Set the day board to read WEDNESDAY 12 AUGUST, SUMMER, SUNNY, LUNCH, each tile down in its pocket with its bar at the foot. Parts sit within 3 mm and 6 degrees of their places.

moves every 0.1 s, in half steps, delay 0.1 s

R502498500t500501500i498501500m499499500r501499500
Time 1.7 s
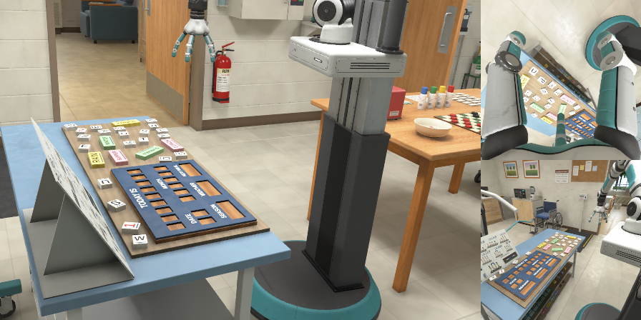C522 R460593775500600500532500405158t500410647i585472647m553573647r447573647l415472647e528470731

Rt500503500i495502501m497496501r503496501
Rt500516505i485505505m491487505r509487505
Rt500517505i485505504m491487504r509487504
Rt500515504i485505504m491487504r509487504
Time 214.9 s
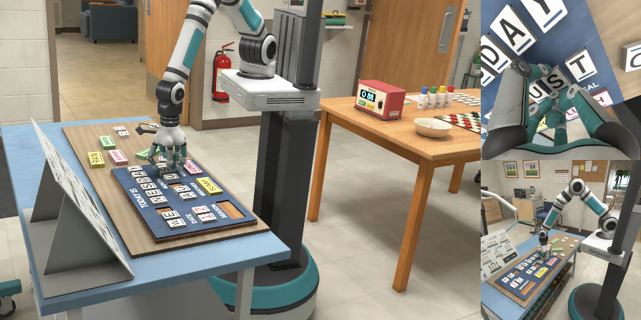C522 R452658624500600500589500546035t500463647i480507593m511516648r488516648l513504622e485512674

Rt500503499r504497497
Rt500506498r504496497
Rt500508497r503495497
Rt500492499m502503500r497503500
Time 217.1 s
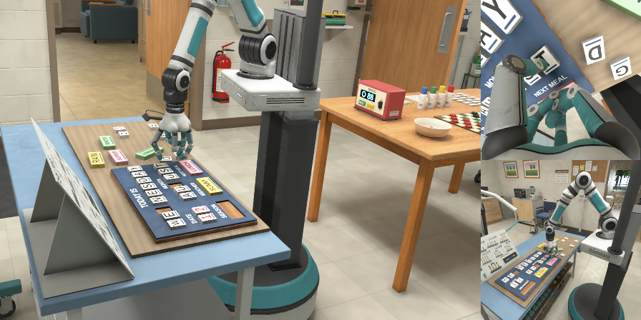C522 R455651642500600499591500542051t500453647i480507593m516522646r485521646l513504622e488502685

R518502605500508500500
R515506587500506500500
R512514565502504500500
R508522546502504500500
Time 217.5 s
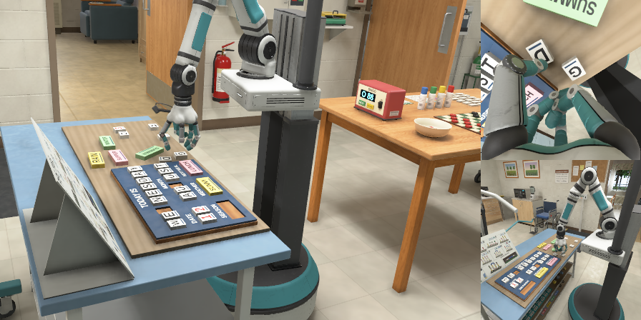C522 R458652664500600499593500536051t500453647i480507593m516522646r485521646l513504622e488497695

R505518526
R503508512
R502502506
hold
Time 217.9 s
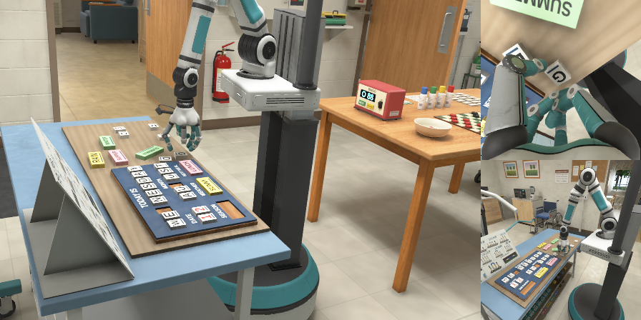C522 R460655670501600500594500535051t500453647i480507593m516522646r485521646l513504622e486498695

R500500502
hold
hold
hold
R500510502
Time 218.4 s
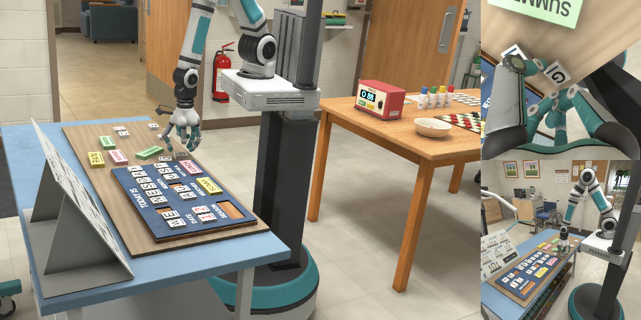C522 R460656670500600500594500535051t500453647i480507593m516522646r485521646l513504622e486498695

R500522502
R500524502
R502520502
R500512502
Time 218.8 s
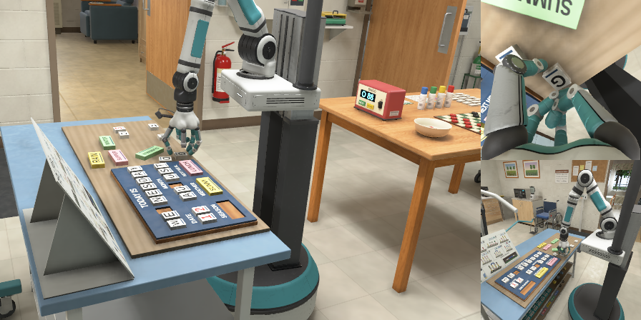C522 R460660670501600500594499535051t500453647i480507593m516522646r485521646l513504622e483500693

hold
hold
hold
Rt500510500m498497500r502496500
R502498502
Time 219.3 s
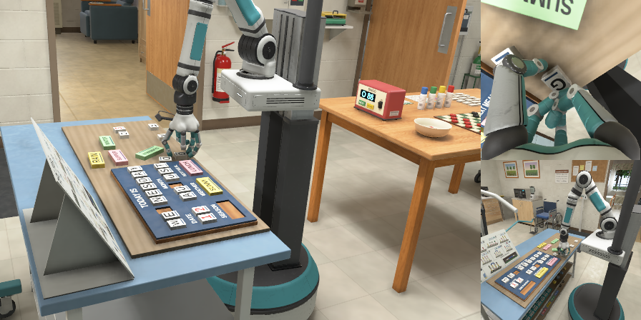C522 R459661670500600500594500535051t500453647i480507593m516522646r485521646l513504622e482502692

Rt500508500m498497500
Rm498497500r503497500
Rt500503499m498497500r503497500
Rt500505499m498497500
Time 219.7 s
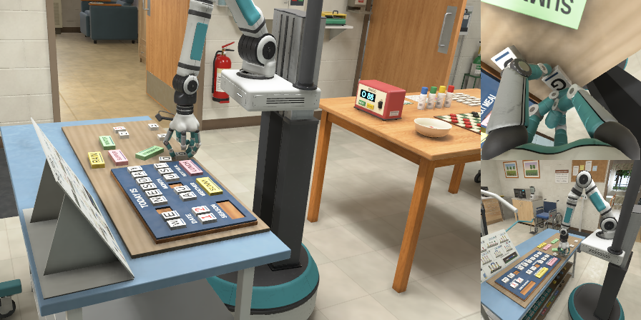C522 R460661670500600500594500535039t500462647i480507593m513518647r487518647l513504622e482502692

Rt500507498m498496500r502496500
Rt500509497
Rm498496500r501494499
Rt500510496m498495499r501492497
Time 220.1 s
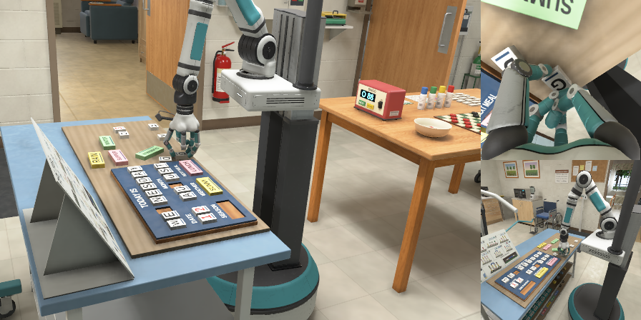C522 R460661670500600500594500535037t500464646i480507593m512518648r489518648l513504622e482501692

hold
hold
R500490502
R502476500500502502500
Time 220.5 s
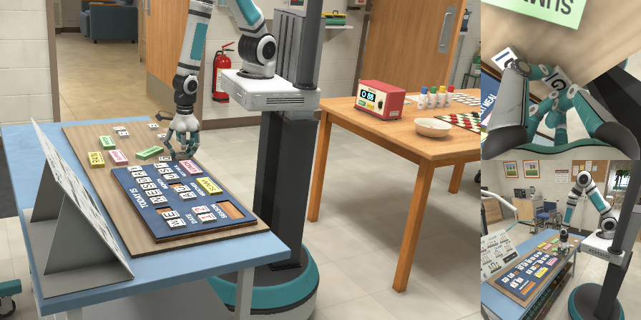C522 R460661670501600500594499535036t500464646i480507593m512518649r488517648l513504622e482501692

R501454490500516502500
R501440476500532502500
R500452460500552502500
R501472446500568502500
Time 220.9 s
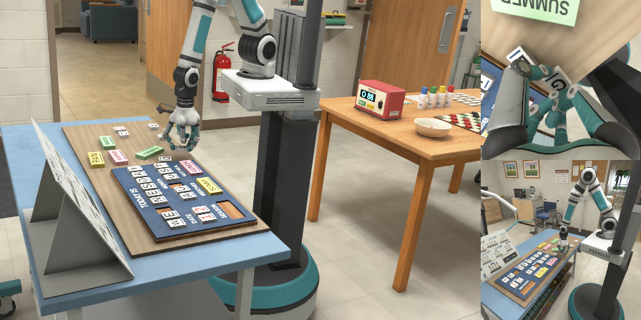C522 R460653668499600500597501523036t500464646i480507593m512518649r488517648l513504622e488496696

R501488438500576502500
R499494438500578504500
R499498440498580504500
R501500440496580504500
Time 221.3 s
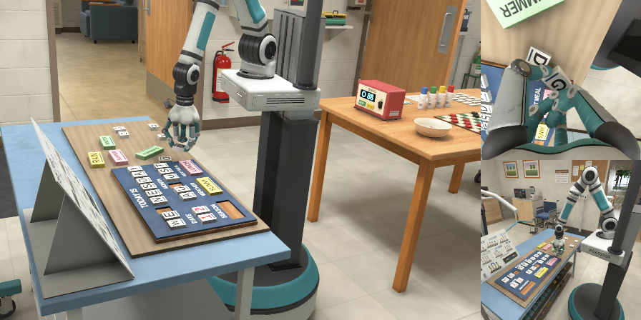C522 R459649655498600502596503471036t500464646i480507593m512518649r488517648l513504622e491497692

R501498440496580504500
R501498438498580504500
R501498438496580502500
R501500438496578504500
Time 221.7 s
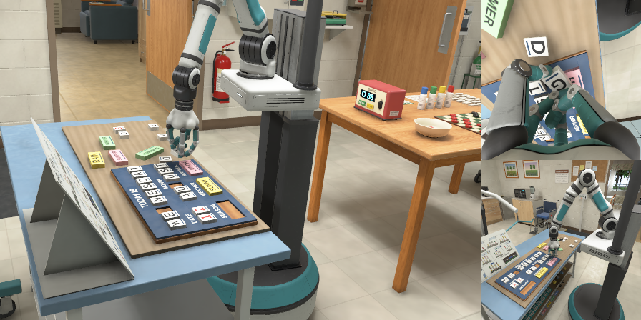C522 R459649642495600502563505423036t500464646i480507593m512518649r488517648l513504622e492500685

R501498440496578504500
R501498440496580504500
R501498440494580504500
R501498438494578506500
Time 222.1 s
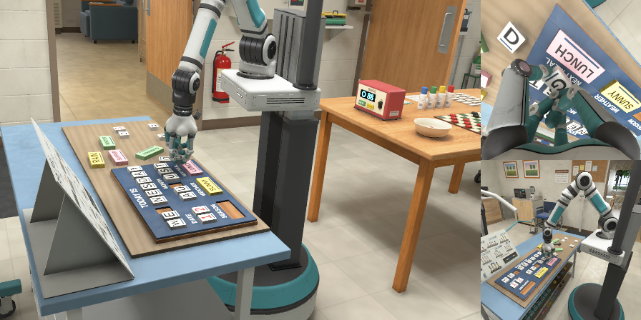C522 R459649628494600503510504401036t500464646i480507593m512518649r488517648l513504622e492504678

R501498438494578506500
R501498440494580504500
R501496442492578504500
R501496444492572506500
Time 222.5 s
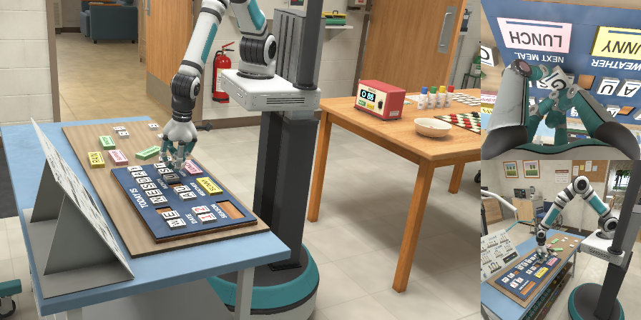C522 R459650613492600504448499415036t500464646i480507593m512518649r488517648l513504622e493511670

R501498452494564506500
R500500460496554504500
R500506472496540502500
R501512482496526502500
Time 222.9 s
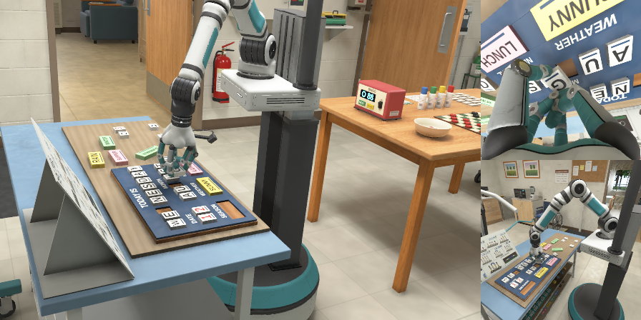C522 R459650603490599505418495442036t500464646i480507593m512518649r488517648l513504622e494514666

R501512490496514502500
R502508496498506500500
R500502500500502500500
hold
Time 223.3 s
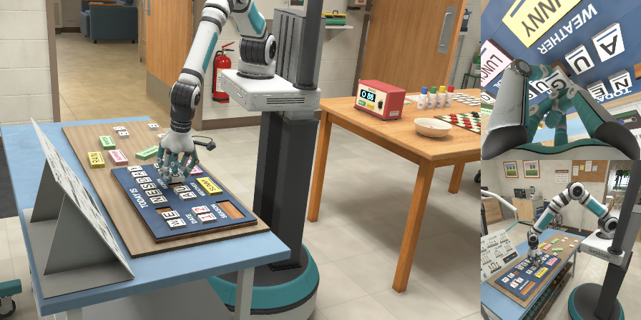C522 R459652600490599504411493454036t500464646i480507593m512518649r488517648l513504622e493517664

hold
R502498504
hold
hold
hold
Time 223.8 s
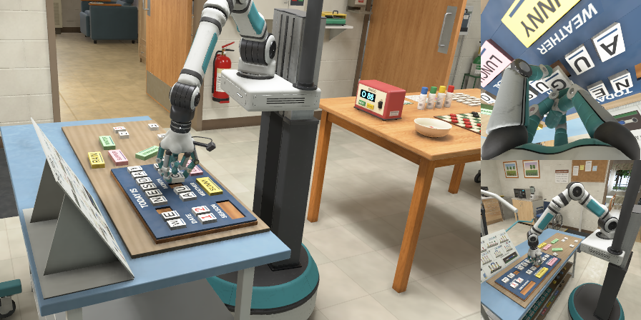C522 R459652600490599505412493454036t500464646i480507593m512518649r488517648l513504622e493517664

R502508504496500504500
R504518506494498508500
R504518504494498506500
R504512502
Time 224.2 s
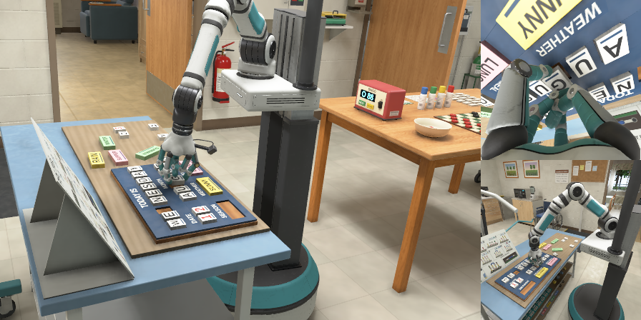C522 R459655601486599502412489453036t500464646i480507593m512518649r488517648l513504622e494518663

R504506502
R506502500
R502500502498500494500t500498501m499496498r502496498
R498502504495500486500m500495497r502495497
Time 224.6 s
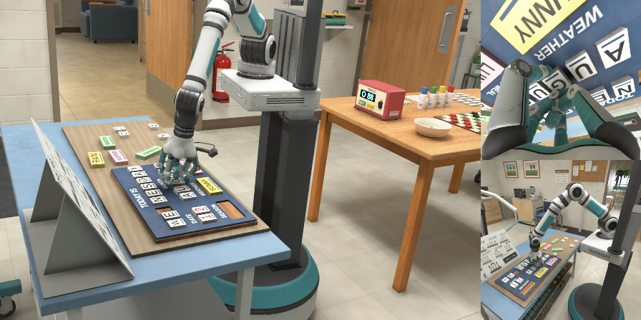C522 R460657600486599501412488453037t500465646i480507593m511519649r488518648l513504622e494518663

R496504504495500482500t500497502m501493497r502493496
R496504504499500482500t500500501m501491497r503491496
R500504504501500488500t500503500m499490496r503491496
R502502504502500494500t500506498m498490496
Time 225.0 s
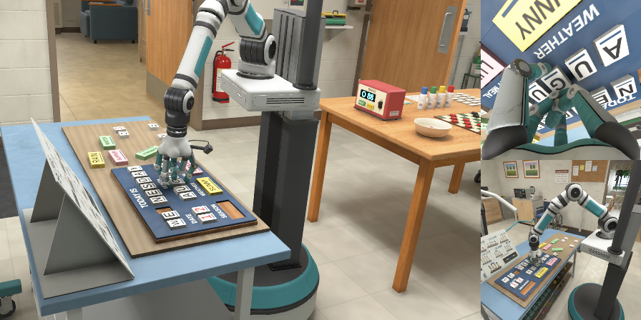C522 R458657600498600499411498454036t500460648i480507593m512515647r489515646l513504622e490519664

hold
hold
hold
Rt500490500m502503500r498503500
Rt500491499
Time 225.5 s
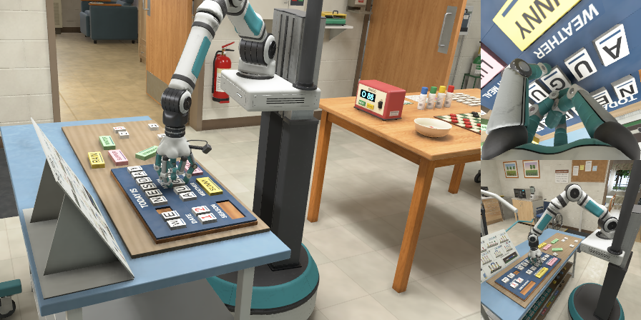C522 R458658600499600499411499454037t500460647i480507593m512515647r489515646l513504622e489520663

Rt500491499m503503500r497503500
Rt500491499m504502499r497503499
Rt500496500m504502499r496502499
Rt500500501m505502499r496502499
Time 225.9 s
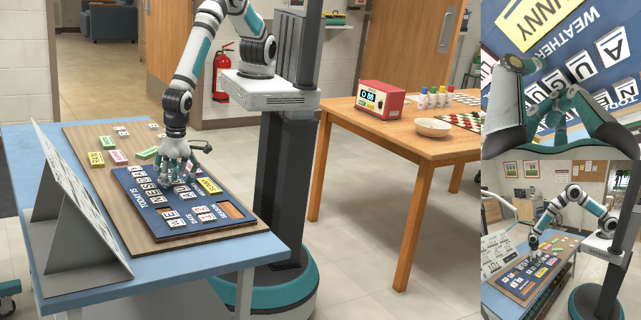C522 R459658600499600500411499453050t500448646i480507593m515519646r486519646l513504622e489520663

Rt500503501m503502500r497502500
Rm500500501r500502501
Rt500503500m498499501r501501501
Rt500503500
Rt500503500m498499500
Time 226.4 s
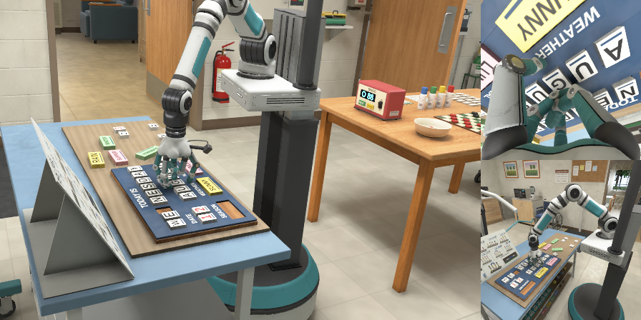C522 R459658600499600500411499454052t500451647i480507593m517520647r484522646l513504622e489520663

hold
Rt500501500
R502488502t500499500
R500478508t500497500
R493468526500504500500t500498500
R487464549500508500500t500500499m500501500
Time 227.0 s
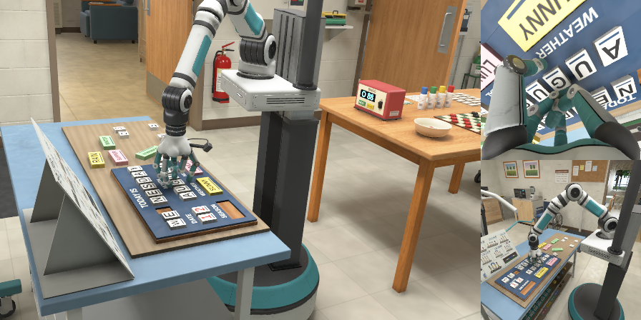C522 R459656601499600500411499454051t500451647i480507593m516520647r484521646l513504622e490519664

R476474579500512500500t500502499
R470490606500516500500
R466498620500518500500m500501500
R465498622500518500500t500501500
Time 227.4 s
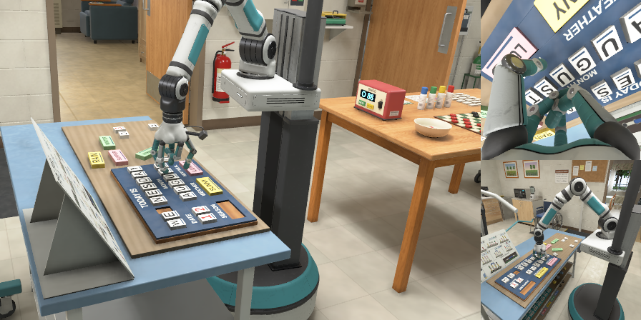C522 R454651616500600500408499461051t500452646i480507593m516520647r484521646l513504622e488510673

R466498618500518500500
R470498610502518500500
R473502596502514500500
R478508579502512500500
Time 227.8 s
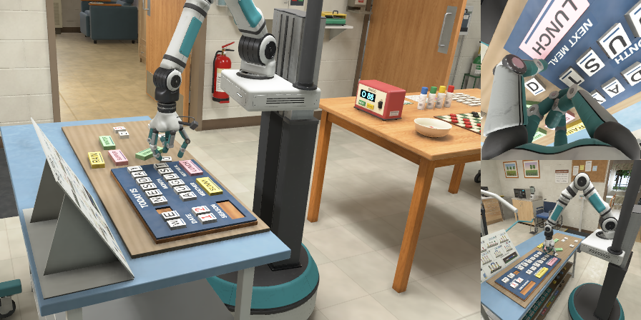C522 R446651643500600500403500475051t500453646i480507593m516521647r484521646l513504622e483503687

R483516557502510500500
R490520539
R495516522500502500500
R499508512
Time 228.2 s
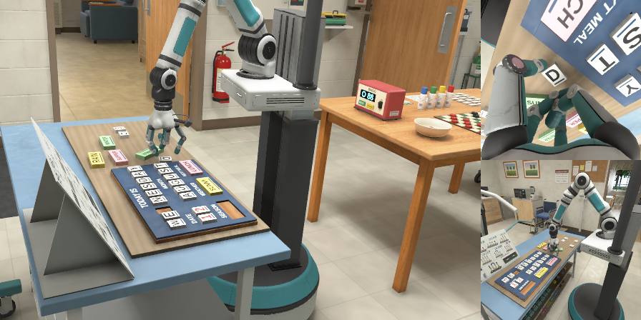C522 R443654654500600500402500481051t500453646i480507593m516521647r484521646l513504622e480504689

hold
hold
hold
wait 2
R500510502
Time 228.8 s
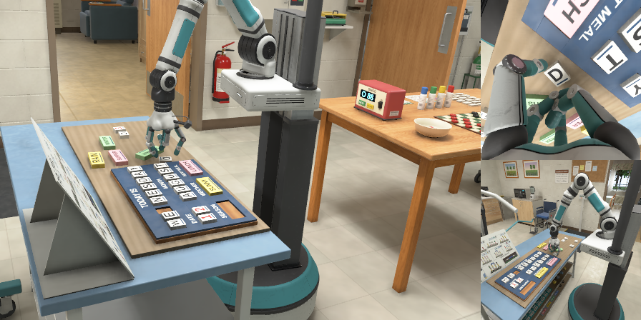C522 R443656655500600500402500481051t500453646i480507593m516521647r484521646l513504622e479504689

R500522502
R500526502
R500520502
R500512504
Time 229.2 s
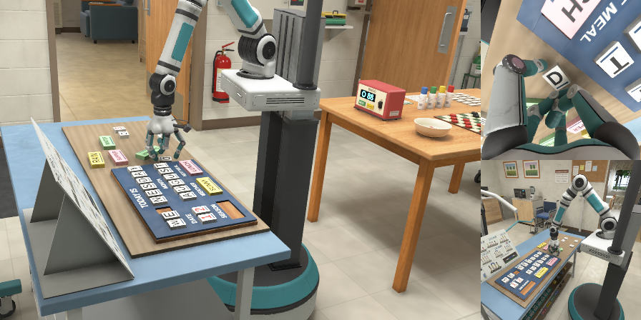C522 R442660655500600500402500481051t500453646i480507593m516521647r484521646l513504622e477507687

hold
R502498502
hold
hold
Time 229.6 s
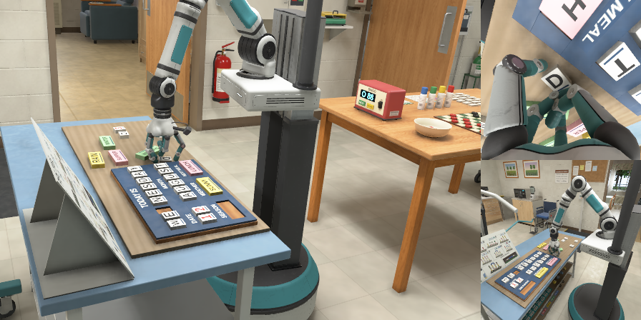C522 R442661655500600500402500481051t500453646i480507593m516521647r484521646l513504622e476508687

hold
Rt500509500m497497500r503497500
hold
Rt500508500m497497500r503497500
Rm497496500r502496500
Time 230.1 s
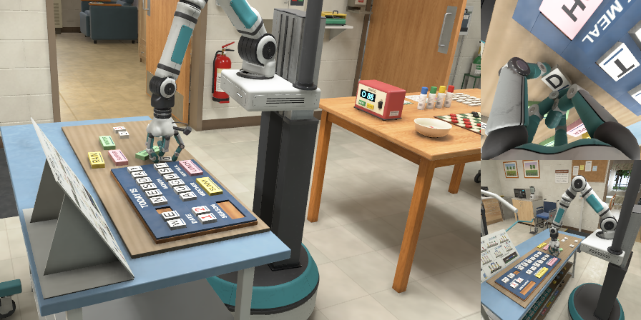C522 R442661655500600500402500481041t500461646i480507593m514519647r486519646l513504622e476508687

Rt500502500r502496500
Rt500504499m497495499
Rt500506498m497494498r502496500
Rt500508498m497494498
Rt500510497m496493496r502496499
Rt500512497m496492496r503494498
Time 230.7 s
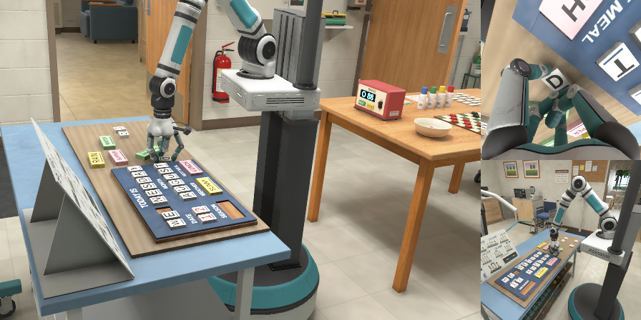C522 R442661655500600500402500481036t500462647i480507593m511516648r488517648l513504622e476508687

Rt500513496m497492496r504493497
hold
R500498502
R500488502500498500500
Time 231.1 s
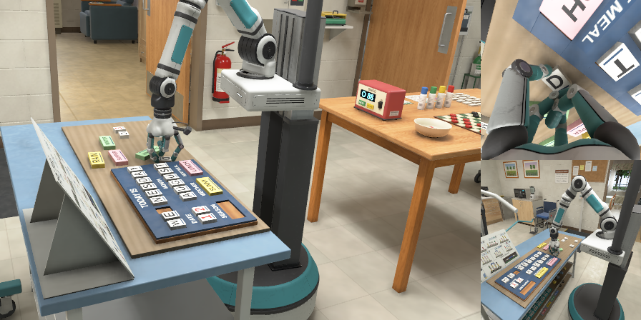C522 R442661655500600500402500481035t500464647i480507593m511517648r489517648l513504622e476508687

R502474498500496500500
R503454486500482500500
R506442470500466500500
R509450449498446498500
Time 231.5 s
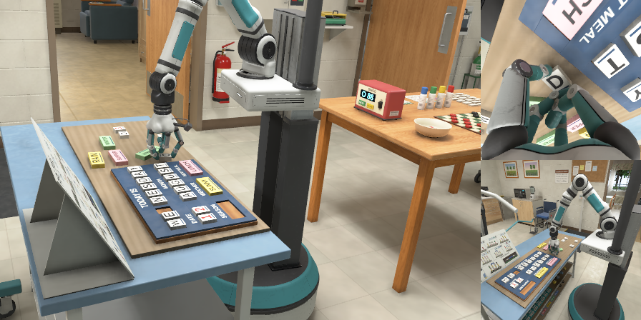C522 R443655653500600500404500472035t500464647i480507593m511517648r489517648l513504622e481503689

R512472433498430498500
R514490427498422498500
R514496427498420498500
R514496427496420498500
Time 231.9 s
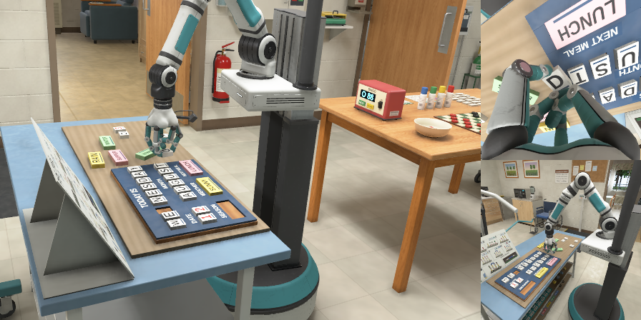C522 R445650638502600500430501428035t500464647i480507593m511517648r489517648l513504622e484505684

R516498427496418498500
R516498425496418498500
R514498425496420498500
R514498427494420498500
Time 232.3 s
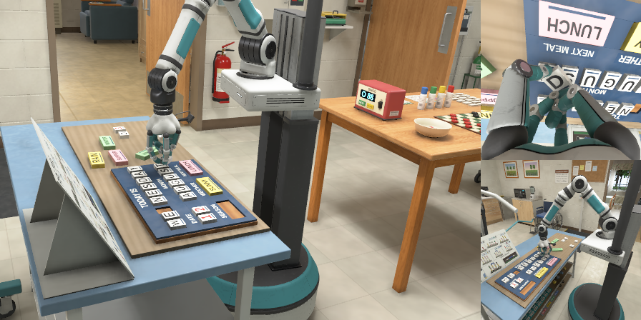C522 R448649622503600499483500401035t500464647i480507593m511517648r489517648l513504622e485510676

R514498427494420498500
R514498427494420498500
R514498427494420498500
R514498427492420500500
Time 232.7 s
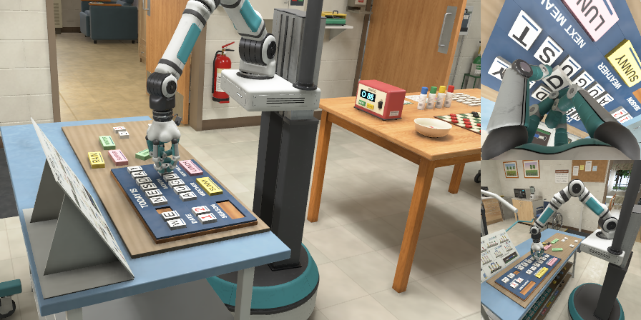C522 R451649608505600498534497406035t500464647i480507593m511517648r489517648l513504622e485515670

R514498427492420500500
R514498425492418500500
R514498425492420500500
R514496427492420500500
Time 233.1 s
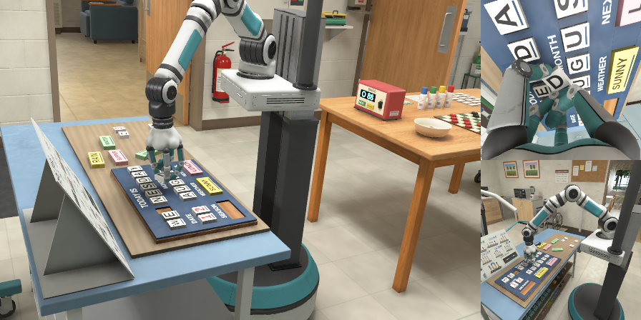C522 R454650589507600497585492448035t500464647i480507593m511517648r489517648l513504622e487524661

R514496429492420500500
R514498429490422501500
R514498431490426501500
R513498439492434500500
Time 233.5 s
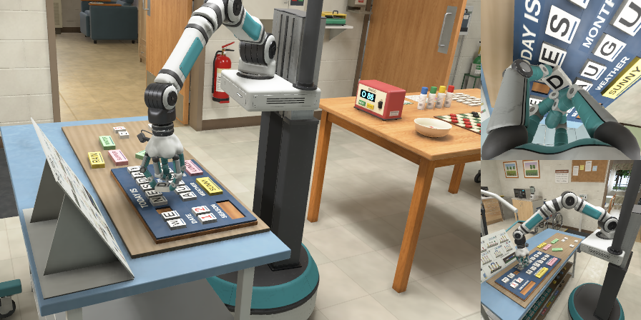C522 R456650575509600497600491497035t500464647i480507593m511517648r489517648l513504622e487532656

R511498451492444500500
R508506466494458500500
R505512476496472500500
R503512488498484500500
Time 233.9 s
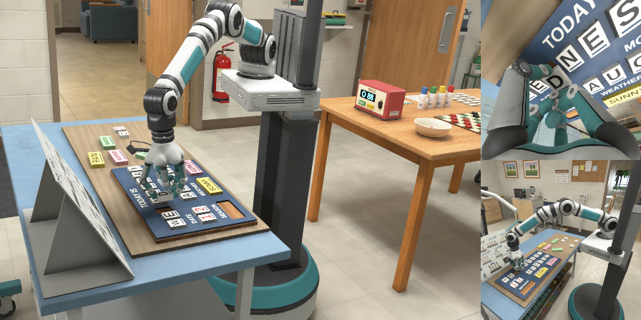C522 R459651563510599496591492541035t500464647i480507593m511517648r489517648l513504622e488544650

R502506496498492500500
R502502500
hold
hold
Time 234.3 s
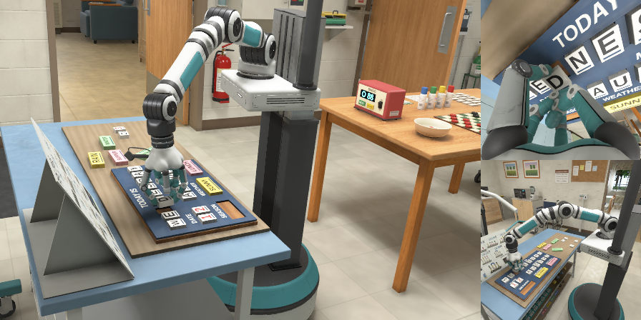C522 R459652562511599496589493546035t500464647i480507593m511517648r489517648l513504622e488545650

hold
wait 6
R502508502498502498500
R502516502
R502518502
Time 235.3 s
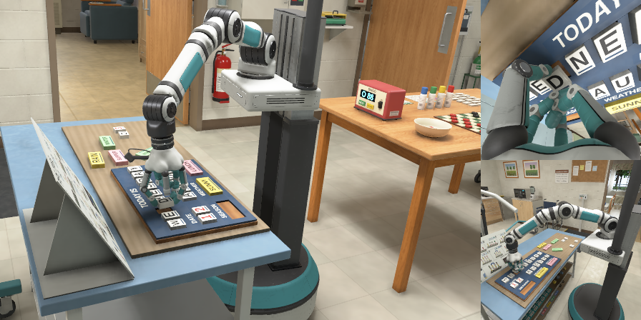C522 R459654562511599495589492545035t500464647i480507593m511517648r489517648l513504622e488546649

R500510502498500500500
R498504504
R496500504
R500500502502500508500
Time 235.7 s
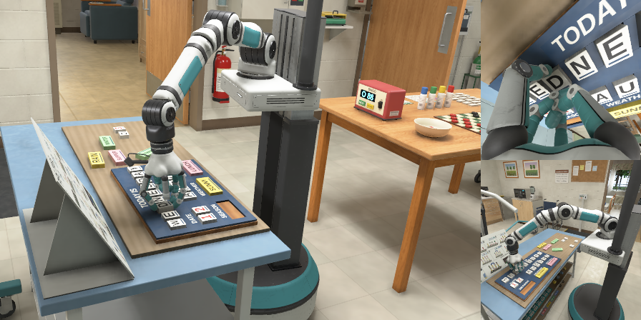C522 R459657562511599494589492545035t500464647i480507593m511517648r489517648l513504622e487547649

R504502502507500514500
R506502500507500516500t500499500m499497498r500497498
R506502500507500514500m499495497r499496498
R504502502505500510500t500499499m499493497r498495498
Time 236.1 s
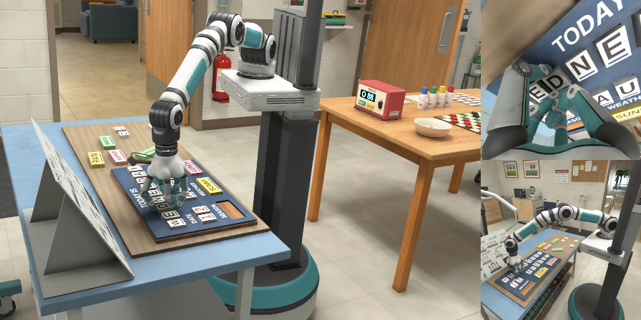C522 R459658561502600499589499545037t500462647i480507593m511517647r489517648l513504622e490548648

Rt500502498m498491496r499493497
Rt500505497m498492497r500493497
Rt500508497r501493497
hold
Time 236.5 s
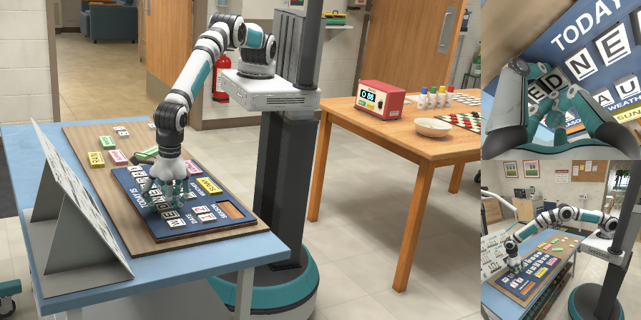C522 R460658561500600500589500545035t500461646i480507593m511515646r488515646l513504622e491549647

hold
Rt500490500m502503500r498503500
hold
Rt500490500m503503500r497503500
Rt500497500m503503499r497503499
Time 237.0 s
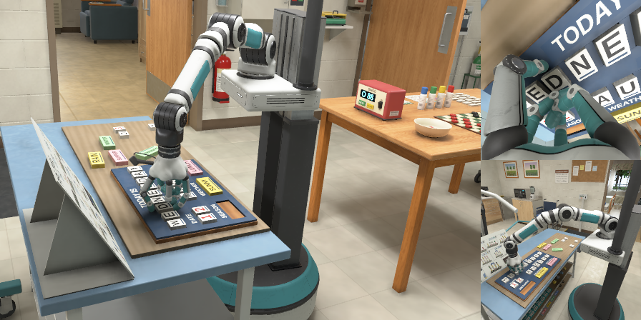C522 R459658561500600500589500545044t500453646i480507593m512517646r487518646l513504622e491549647

Rt500502500m504502499r496502499
Rt500504500m503503499r496503500
Rm502503501r499501501
Rt500501500m500502501r501501501
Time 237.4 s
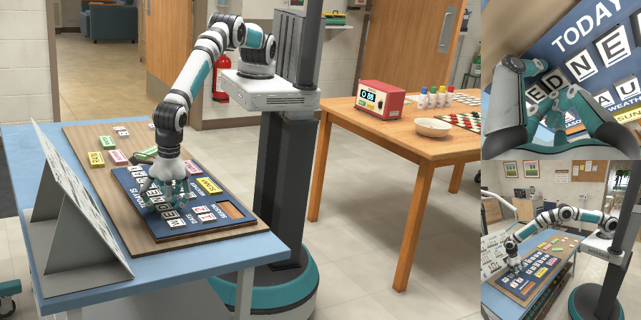C522 R459658561500600500589500545050t500454646i480507593m516520645r483520646l513504622e491549647

hold
Rt500499500r502501500
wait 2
R502486504
R501472510500502500500r499500500
R494464534500508500500
